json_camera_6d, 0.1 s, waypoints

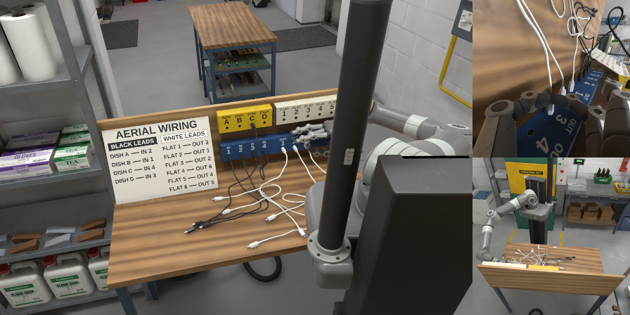R 301 -32 1470, -78 54 32, -62 -57 -54, 0, tips 0 -12 159, 30 95 176, 0 8 161, -30 95 176. Base. Camera 944, -4 -80 -59
{"arm": {"position": [0.301, -0.032, 1.470], "rotation": [0.109, 0.619, -0.778, -0.622, -0.568, -0.539], "gripper": 0.000, "thumb": [0.000, -0.012, 0.159], "index": [0.030, 0.095, 0.176], "middle": [0.000, 0.008, 0.161], "ring": [-0.030, 0.095, 0.176]}, "base": [0.000, 0.000, 0.000]}

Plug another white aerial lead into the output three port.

{"arm": {"position": [0.303, -0.039, 1.477], "rotation": [0.110, 0.624, -0.774, -0.625, -0.562, -0.542], "gripper": 0.000, "thumb": [0.000, 0.002, 0.149], "index": [0.030, 0.096, 0.175], "middle": [0.000, -0.014, 0.145], "ring": [-0.030, 0.097, 0.175]}, "base": [0.001, 0.000, 0.000]}
